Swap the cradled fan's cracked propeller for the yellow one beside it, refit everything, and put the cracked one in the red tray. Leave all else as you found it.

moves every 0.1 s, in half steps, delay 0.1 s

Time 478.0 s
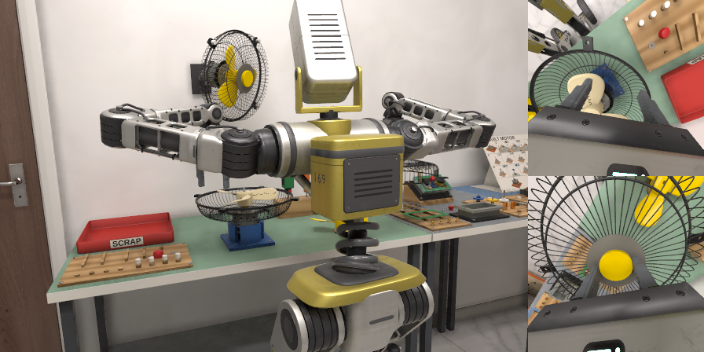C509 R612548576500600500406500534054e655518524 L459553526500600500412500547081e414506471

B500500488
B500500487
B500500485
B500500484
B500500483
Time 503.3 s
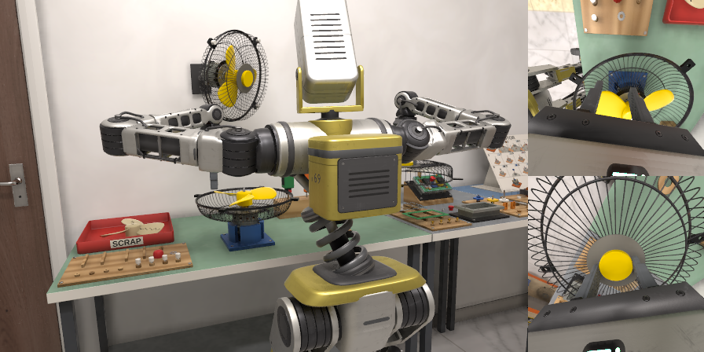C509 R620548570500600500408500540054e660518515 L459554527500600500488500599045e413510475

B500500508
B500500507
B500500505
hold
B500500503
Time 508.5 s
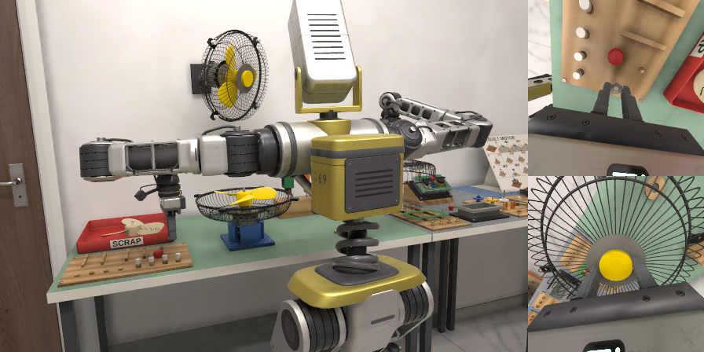C509 R610548577500600500405500532054e654518526 L427587520500600500463500593021e410523451

L505398503e501468502
L508400504
L520406509
L535414517
L558440529
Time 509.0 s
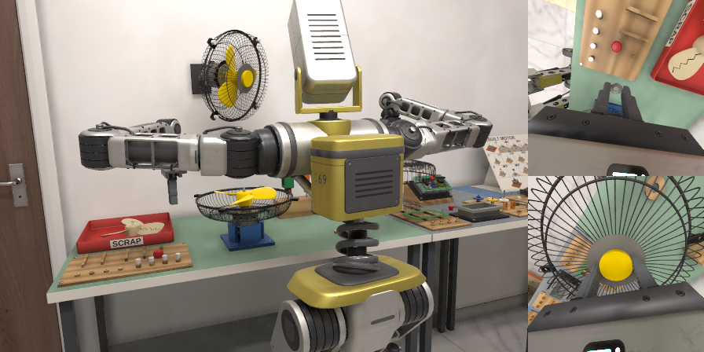C509 R610548577500600500405500532054e654518526 L431559522500600500463500593021e410515454

L579468541
L590488545
L591498547e519478576
L592502545
L591502547
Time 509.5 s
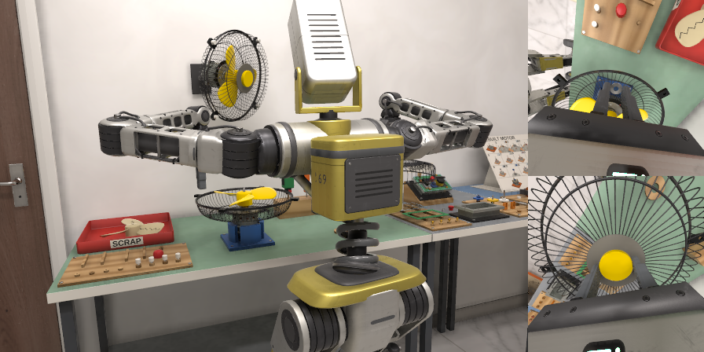C509 R610548577500600500405500532054e654518526 L452555532500600500463500593021e413510470

L591504547
L591504547
L591502544
L587502542e552488571
L571500535e546488555
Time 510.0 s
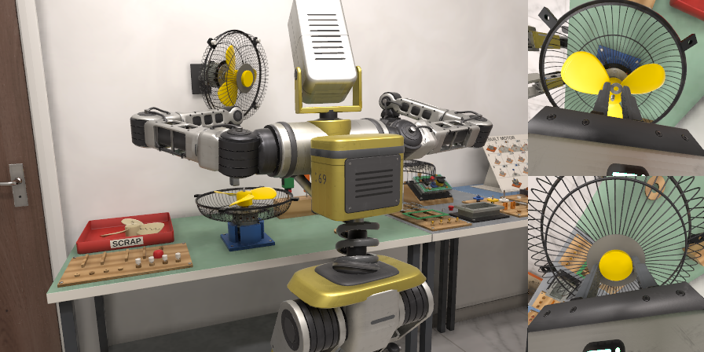C509 R610548577500600500405500532054e654518526 L476555544500600499463501593021e424508492

L549500524
L524502514
L507500505
hold
hold
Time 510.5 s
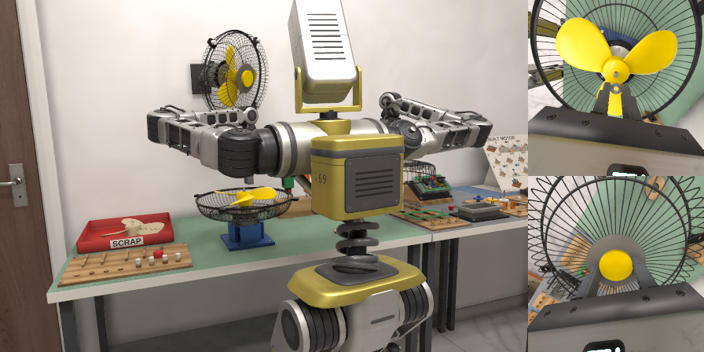C509 R610548577500600500405500532054e654518526 L485555549500600500463500593021e432506501

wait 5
L493504495
L485506489
L483508486
L484506487
L489504493
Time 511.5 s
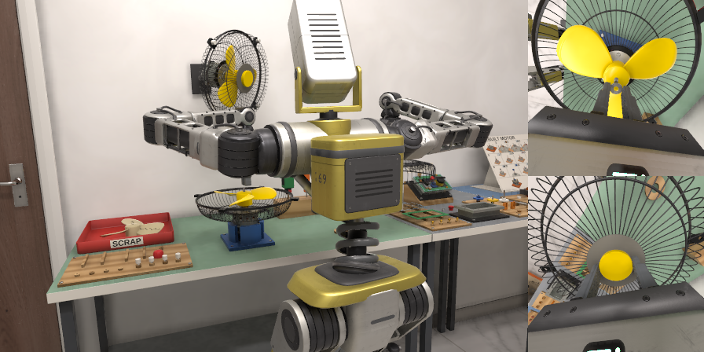C509 R610548577500600500405500532054e654518526 L482556547500600500463500593021e430507499

hold
L500504500
L500508500501496502500
L500510500501482502500
L500508500500468500500
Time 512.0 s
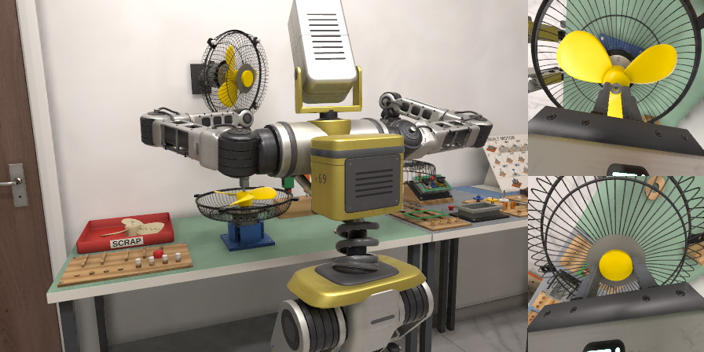C509 R610548577500600500405500532054e654518526 L481558546500600500462500592021e429508498

L500506500500462500500
L500502500500464500500
L500500500500476500500
hold
hold
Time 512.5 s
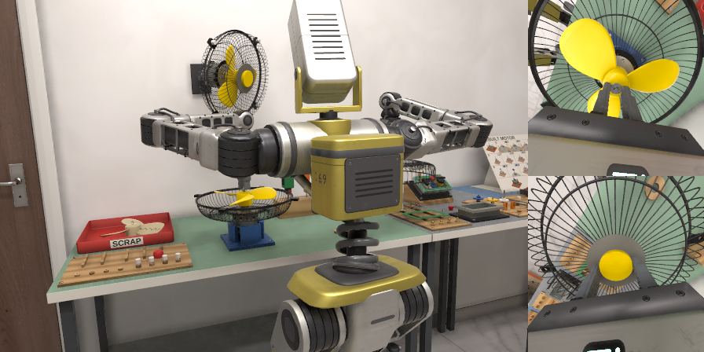C509 R610548577500600500405500532054e654518526 L481559547500600500437500578021e429508498

L500506500
L502510499e499498498
L502514499
L500512500
hold
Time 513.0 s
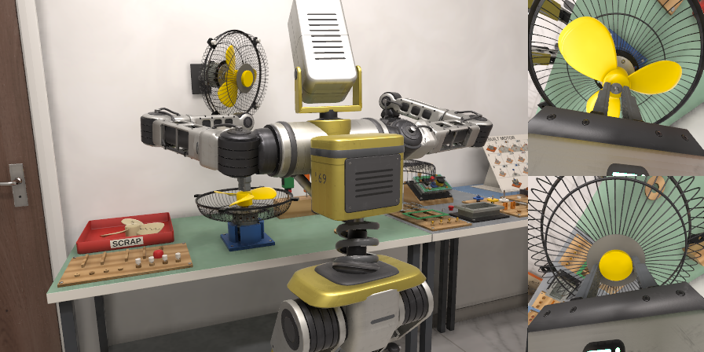C509 R610548577500600500405500532054e654518526 L481561547500600500437500578021e429508498

L499504498500500500511
hold
hold
hold
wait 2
L500482500
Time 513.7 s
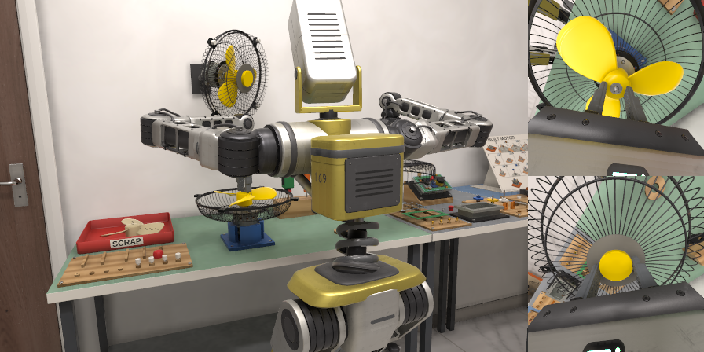C509 R610548577500600500405500532054e654518526 L481561546500600500437499578031e428508498

L495464497500502500505
L465464483500504500500
L431478464500506500504
L409488453500510500500
L405496452500510500505e450510414
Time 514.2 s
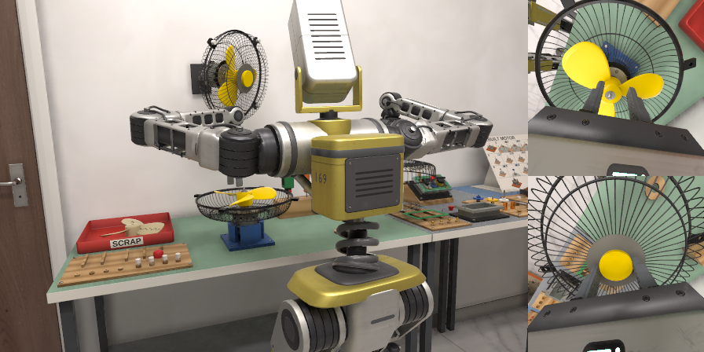C509 R610548577500600500405500532054e654518526 L472555541500600500440499580040e424507492

L404500450499510498500e457508411
L404500450500510500504
L404498450500510500500
L407500450498510501504
L407508450498510501500
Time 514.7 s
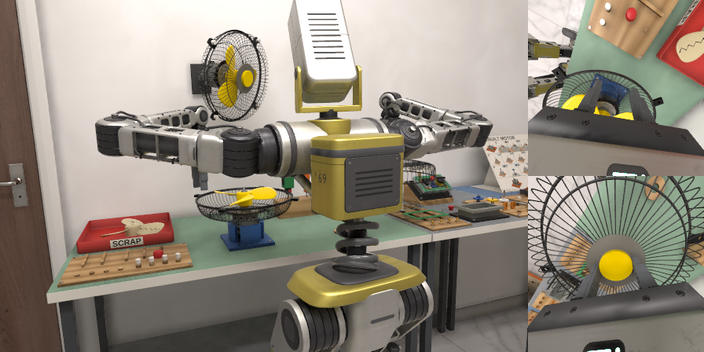C509 R610548577500600500405500532054e654518526 L446555528500600501448500585054e413510468

L409522453500510500500
L420548460500510500500
L435572466498512501500
L451588473498510501500
L462596480500510500500
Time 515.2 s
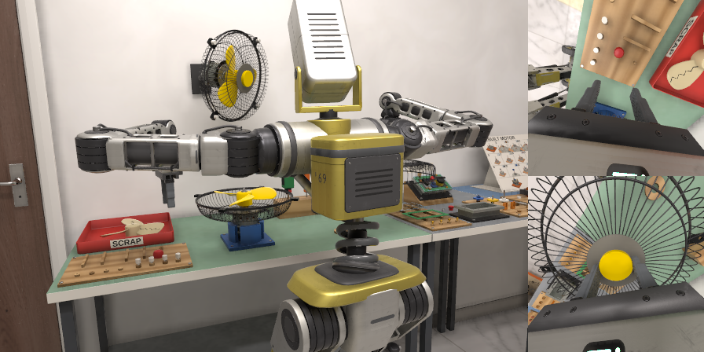C509 R610548577500600500405500532054e654518526 L424569517500600500457500590053e410518447

L465598483501508502500
L467592483501508502500
L477570488
L488546495500502500500
L496532498e498500504
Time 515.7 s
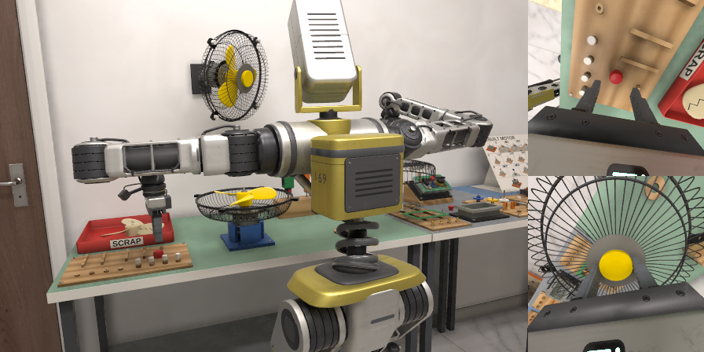C509 R610548577500600500405500532054e654518526 L417589513500600500462500592053e410523443

L500528500e498496507
L501516502e500498503
L500506500
hold
hold
hold
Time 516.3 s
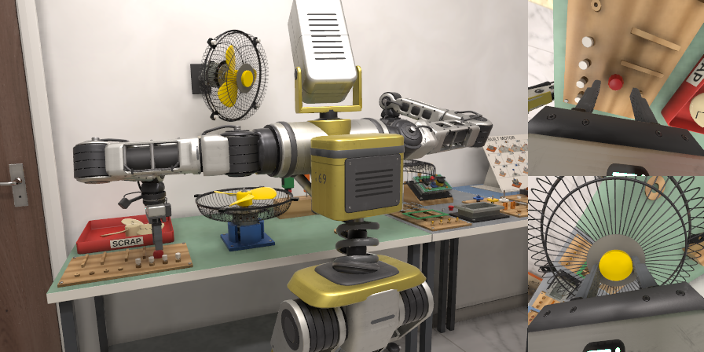C509 R610548577500600500405500532054e654518526 L417594513500600500462500593053e410523444

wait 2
L502514499500500500493
L502530499500500500484
L499536498
L497532500
L500520500
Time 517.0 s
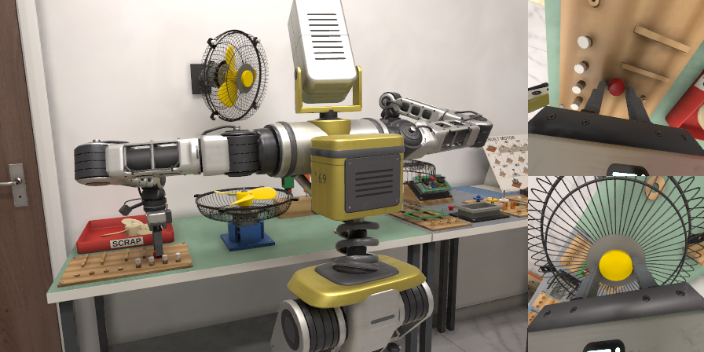C509 R610548577500600500405500532054e654518526 L417599513500600500462500592037e410524444

hold
hold
L500500500500500500462
hold
hold
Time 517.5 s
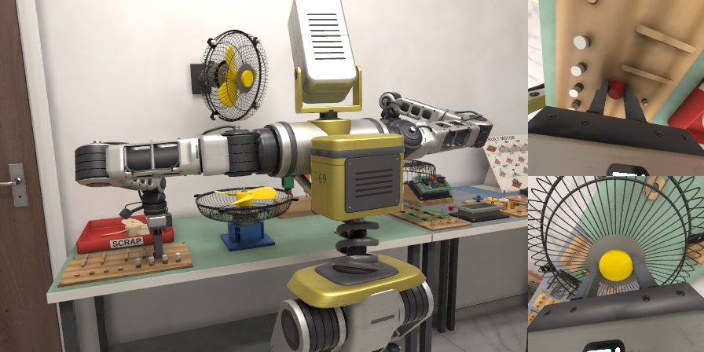C509 R610548577500600500405500532054e654518526 L417601513500600500462500593029e410524445

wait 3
L500478500
L500452500
L505426503
L511408507
L522398511
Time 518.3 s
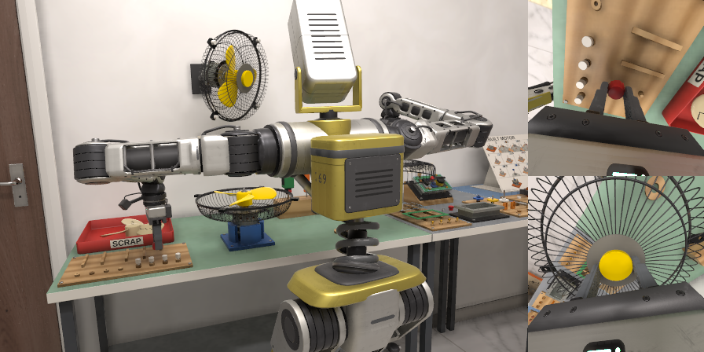C509 R610548577500600500405500532054e654518526 L418592513500600500462500593028e410523443

L531396516
L535396520
L538398520e500468531
L550408526
L564422533
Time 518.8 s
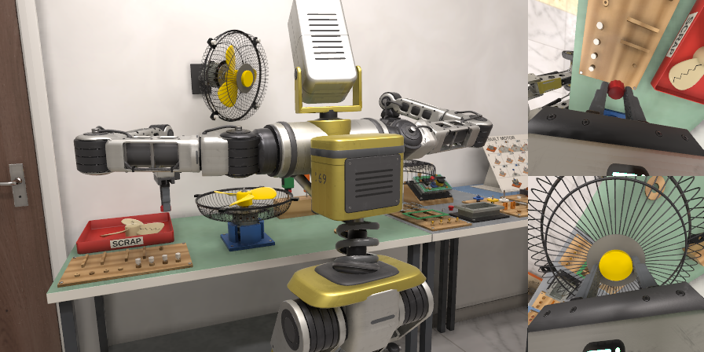C509 R610548577500600500405500532054e654518526 L425565517500600500462500593028e410517448

L581452542
L592478548
L598496552
L600502552
L600504552e531482591
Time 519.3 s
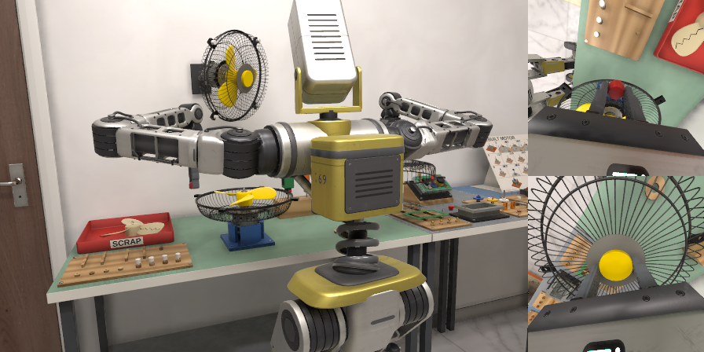C509 R610548577500600500405500532054e654518526 L450553530499600500462500593028e414509472

L599502553e539482590
L598502552e547480588
L595504548
L579502541
L558502529
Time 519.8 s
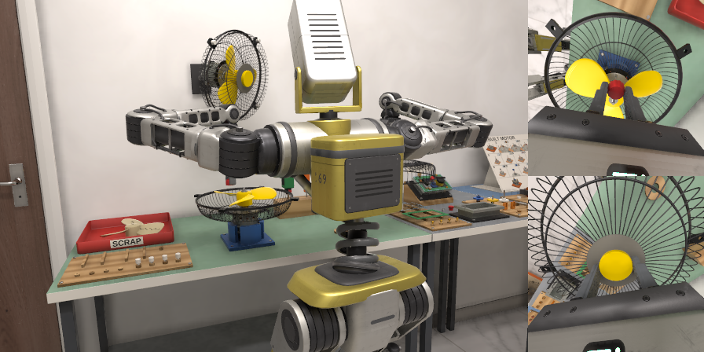C509 R610548577500600500405500532054e654518526 L473554542500600500462500593028e424506491

L530506514
L508510504
L498512501
L497514500
L499514498
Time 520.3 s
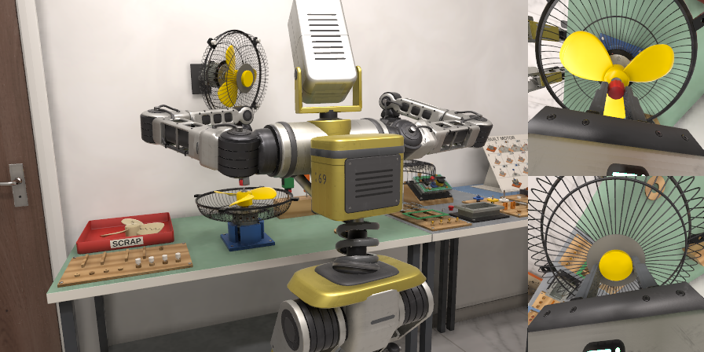C509 R610548577500600500405500532054e654518526 L481556547500600500462500593028e429507498

L499512498500494500500
L500506500501454502500
L500502500501412502500e502488499
L500500500500392500500
L500500500500388500500
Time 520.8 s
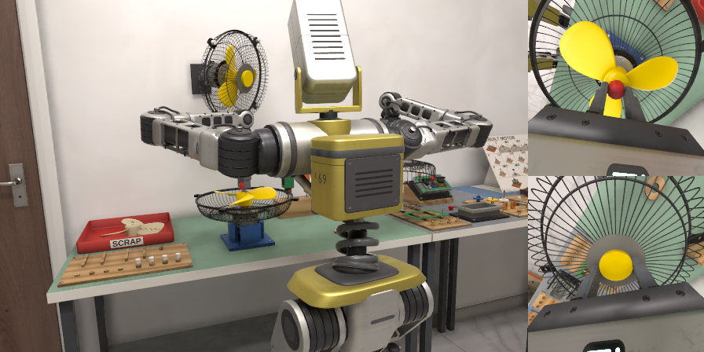C509 R610548577500600500405500532054e654518526 L481558546499600500427499569028e429506498

L500500500500386500500e503484497
L500500500500394500500
L500500500500434500500
L500500500500476500500
hold
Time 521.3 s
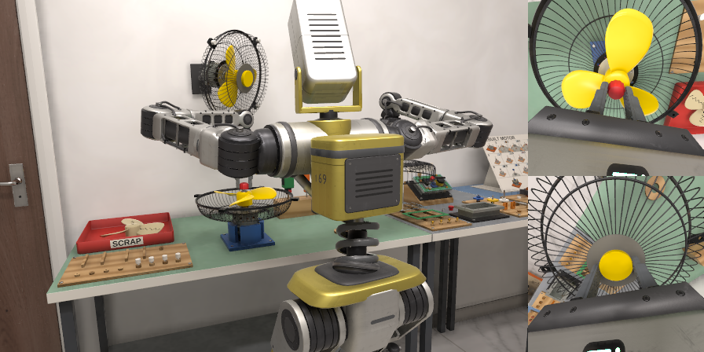C509 R610548577500600500405500532054e654518526 L481558546499600500400499495028e429503497

hold
L499506498
L499512498500506500500
L500512500500542500500
L502506499500580500500
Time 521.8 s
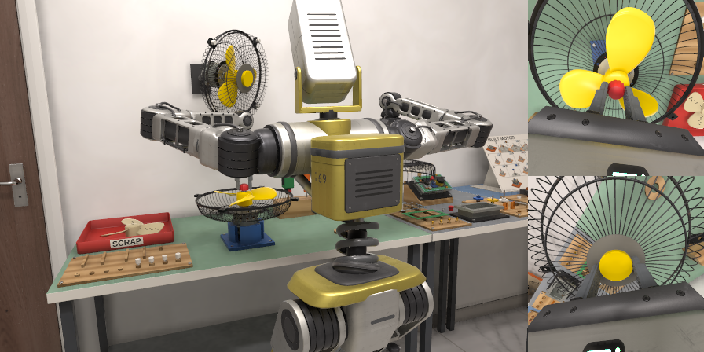C509 R610548577500600500405500532054e654518526 L481559547500600500400500506029e429504497

L502506499500600500500e498510501
L502506499500606500500
L502506499500606500500
L500506500500606500500
L500506500500606500500e498510501
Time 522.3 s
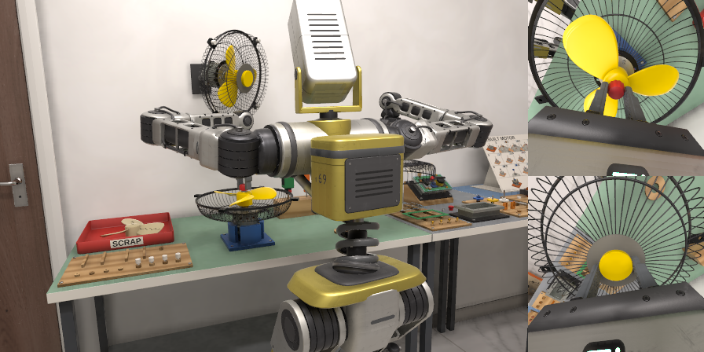C509 R610548577500600500405500532054e654518526 L481559546500600500437500578028e429507498

L500506500500606500500
L500506500500606500500
L500506500500606500500e498512501
L500506500500606500500
L500506500500606500500
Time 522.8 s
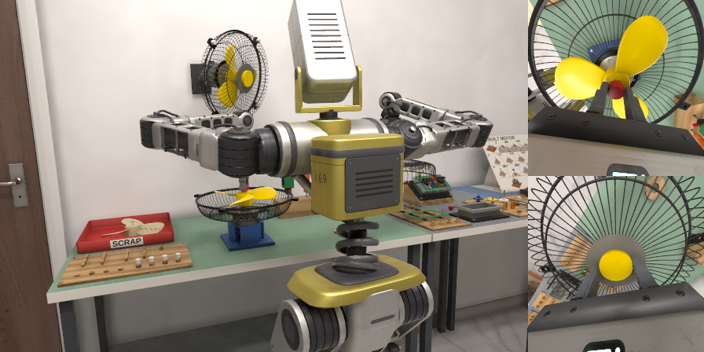C509 R610548577500600500405500532054e654518526 L481559546500600500527500596028e428509498

L500506500499606498500e501506502
L501506502499606498500
L501506502500606500500
L501506502500606500500
L500506500499606498500e497510500
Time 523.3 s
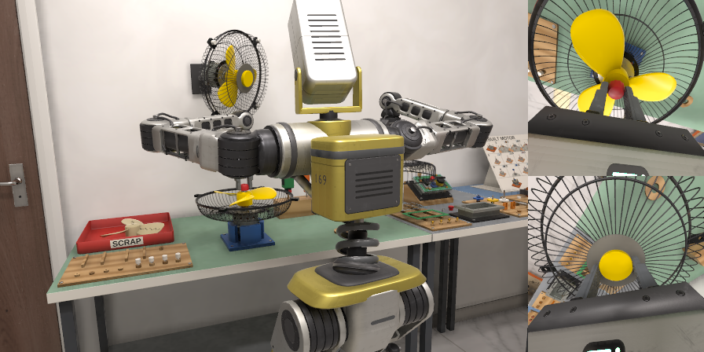C509 R610548577500600500405500532054e654519526 L481559546500600500594500533028e428511498

L501506502499606498500
L501506502500606500500
L503506500500600500510e503504503
L503506500499564498508
hold
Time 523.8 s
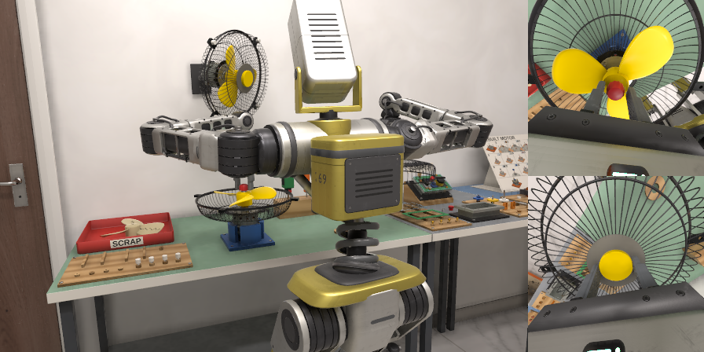C509 R610548577500600500405500532054e654518526 L481560546500600500583500444036e428513499

L500500500500504500500
L499498498500494500500
L500500500500454500500
L500500500501412502500
L500500500501392502500
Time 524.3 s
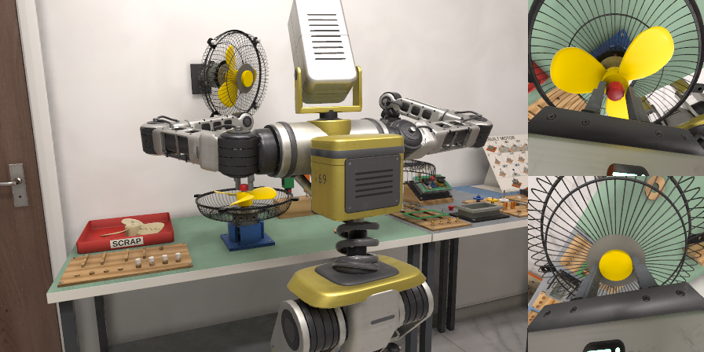C509 R610548577500600500405500532054e654518526 L481560546500600500596500472036e428513499

L500500500500388500500e500488497
L498500501500388500500
L498500501500388500500
L499500498500388500500
L499500498500388500500e500486497
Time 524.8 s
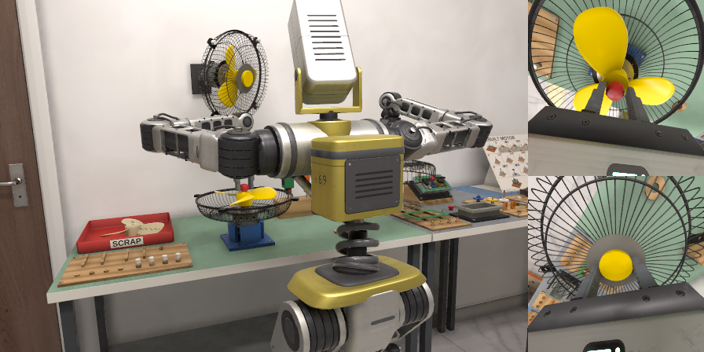C509 R610548577500600500405500532054e654519526 L481560546500600500574500567036e428511498

L500500500501388502500
L500500500501388502500
L500500500500388500500
L500500500500388500500
L500500500500388500500e502486499
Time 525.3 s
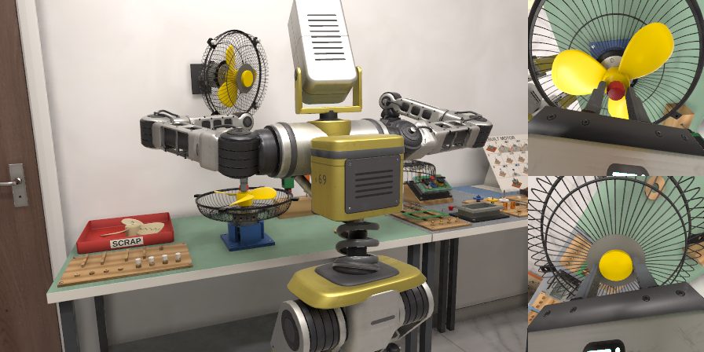C509 R610548577500600500405500532054e654519526 L481560546500600500491500600036e428509498

L500500500500388500500
L500500500500388500500
L500500500500388500500
L500500500500388500500e504482499
L499500498500388500500
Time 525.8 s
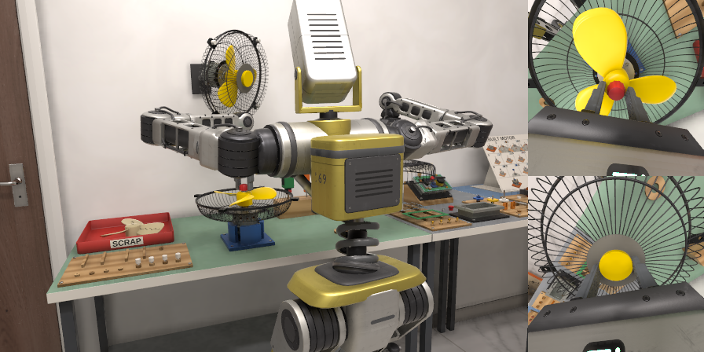C509 R610548577500600500405500532054e654518526 L481560546500600500406500534036e429505498

L499498498500388500500
L499500498500386500500
L500500500501386502500
L501500502501388502500e503482497
L500500500500388500500
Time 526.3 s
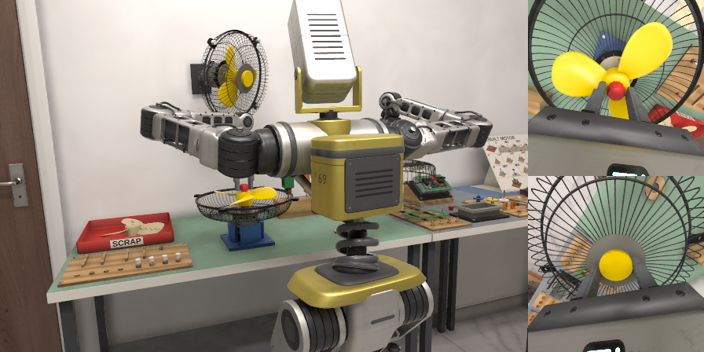C509 R610548577500600500405500532054e654518526 L481560546499600500416499445036e429503497

L500500500500388500500
L500500500502388499500e501486494
L500500500502388499500
L499500498500388500500
L499500498500396500500e506482498
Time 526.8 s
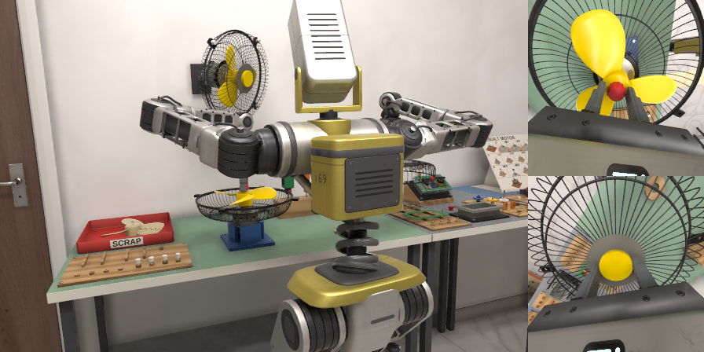C509 R610548577500600500405500532054e654518526 L481560546500600500504500400036e430499496

L500500500500434500500
L500498500500474500500
hold
L500500500500500500463
hold
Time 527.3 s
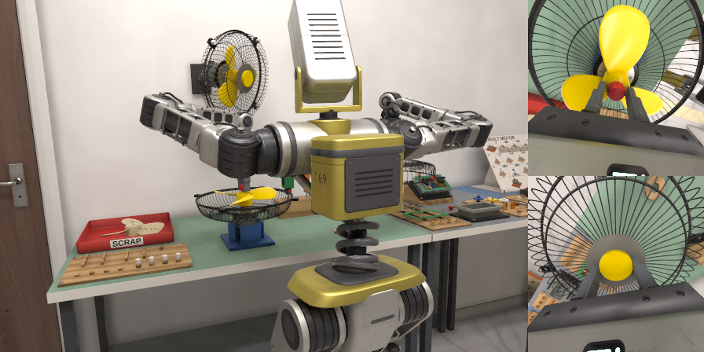C509 R610548577500600500405500532054e654518526 L481560546500600500543499410036e431497496

hold
hold
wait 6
L503500500500546500500
L503500500500592500500
L500500500500610500500
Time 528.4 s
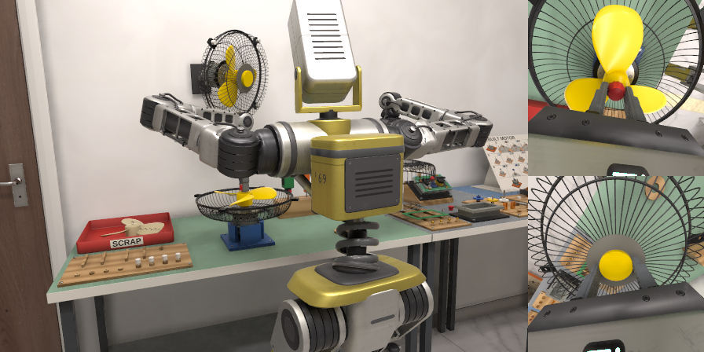C509 R610548577500600500405500532054e654518526 L481560546500600500512500401029e430499497

L500500500500612500500e497512503
L501500502500612500500
L503500500500612500500
L503500500500612500500
L500500500499612498500e498510501
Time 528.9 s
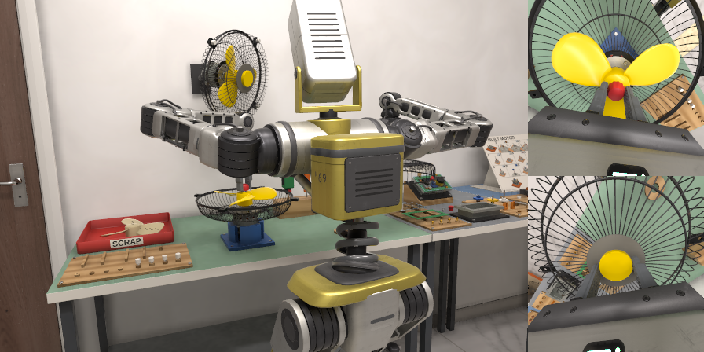C509 R610548577500600500405500532054e654518526 L481560546499600500421499438029e429503497

L500500500499612498500
L503500500500612500500
L503500500500612500500
L503500500499614498500e498508501
L502500499499614498500
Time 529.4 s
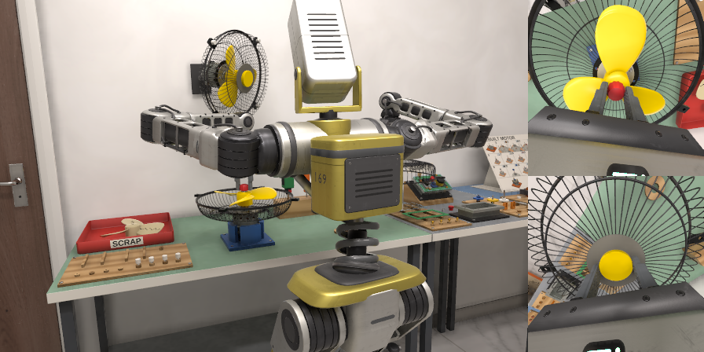C509 R610548577500600500405500532054e654518526 L481560546499600500403499525029e429506498

L503500500500612500500
L503500500499612498500
L503500500499612498500e498510501
L502500499499612498500
L502500499500612500500
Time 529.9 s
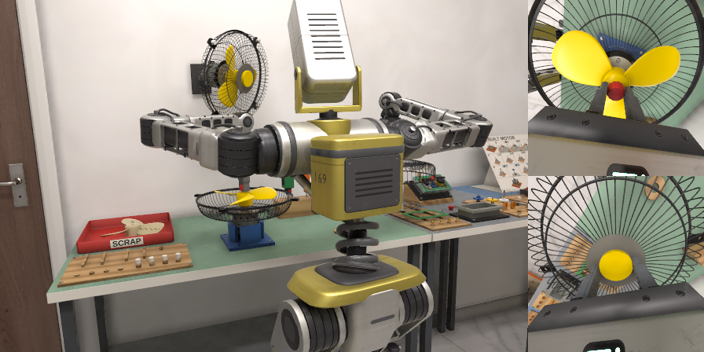C509 R610548577500600500405500532054e654518526 L481560546500600501472499596029e428508498

L503500500500612500500e503504503
L503500500499612498500
L502500499499612498500
L502500499500612500500
L502500499500612500500e501504502
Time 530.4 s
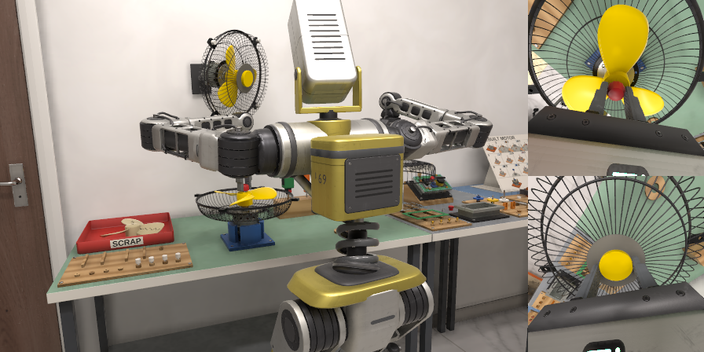C509 R610548577500600500405500532054e654518526 L481560546500600501574500567029e428511498

L503500500500612500500
L503500500500612500500
L502500499500612500500
L500498500499612498500e498508501
L500498500499606498510
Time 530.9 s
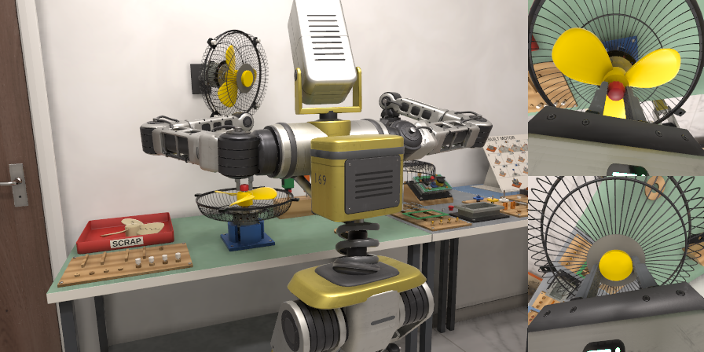C509 R610548577500600500405500532054e654519526 L481560546500600500598500481029e428513499

L503498500500568500508
hold
L500500500
L497500500500492500500
L497500500500454500500
